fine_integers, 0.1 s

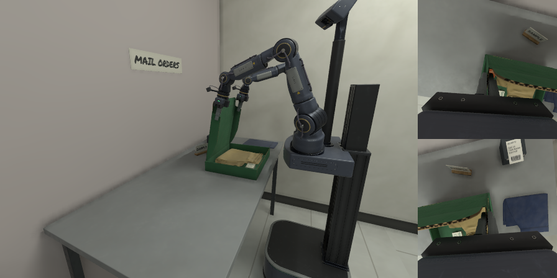R 539 -204 342, 26 -1 -96, -11 -99 -2, 3. L 540 202 342, 27 1 -96, 11 -99 2, 3. Base. Camera 89 1211 520, 43 -86 -27, -90 -44 -2
53943,-20396,34224,-31077,1691,-4184,285,53960,20187,34208,31047,1821,4264,283,0,0,0

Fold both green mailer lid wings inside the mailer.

52043,-20043,33541,-30891,1558,-4978,378,52057,19735,33531,30844,1693,4948,380,-4,2,-2
